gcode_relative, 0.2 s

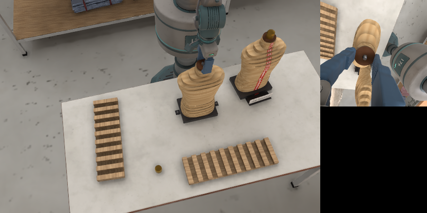R 398 -92 362, -13 1 -99, -99 5 13, 46. Base. Camera 1042 -409 1283, -47 10 -88, 29 96 -5

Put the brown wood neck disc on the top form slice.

G91 G1 X-0.9 Y-0.7 Z0.2 A0.0 B0.0 C0.0 S59.6
